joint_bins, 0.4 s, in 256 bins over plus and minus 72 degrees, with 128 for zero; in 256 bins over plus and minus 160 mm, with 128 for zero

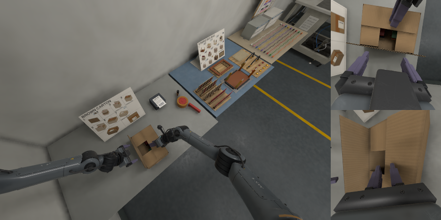R joints 38 8 -79 51 -42 5 -110, 401 94 132, -10 68 -73, 63 -53 -58, 26. L joints 52 64 -110 118 -16 -33 57, 322 219 223, 30 -27 -91, -83 -55 -11, 94. Torso joints 761. Base. Head 0 63. Camera 223 0 1034, 45 0 -89, 0 -100 0

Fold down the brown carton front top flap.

128 128 128 128 128 128 128 71 120 120 128 116 140 129 120 255 128 128 128 128 128 128
